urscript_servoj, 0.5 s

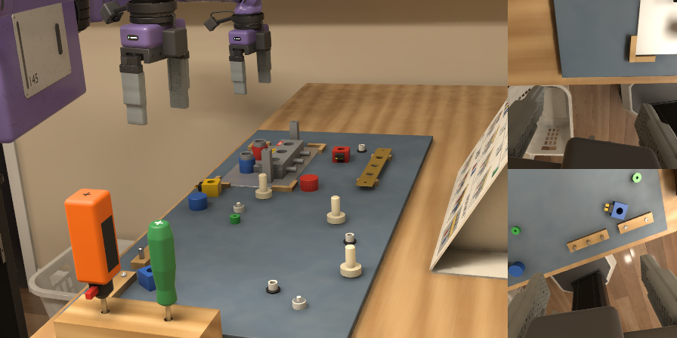R joints 138 62 58 116 -27 -117 105, 425 -269 259, -3 -4 -100, -31 -95 4, 94. L joints 84 82 98 117 -53 -112 52, 431 363 136, 0 0 -100, -34 -94 0, 94. Torso joints 741. Base. Camera 792 -1347 558, -20 92 -34, 98 19 -7
servoj([2.4077, 1.0860, 1.0189, 2.0186, -0.4782, -2.0358, 1.8288]) # right
rq_move(0) # right
servoj([1.4614, 1.4327, 1.7117, 2.0412, -0.9298, -1.9608, 0.8998]) # left
rq_move(0) # left
set_torso([0.741])
set_base([0.000, 0.000, 0.0000])

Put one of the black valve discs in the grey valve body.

servoj([2.0120, 0.7954, 1.0978, 1.8879, -0.8397, -1.6102, 2.1549]) # right
servoj([1.4618, 1.4344, 1.7120, 2.0439, -0.9283, -1.9617, 0.9015]) # left
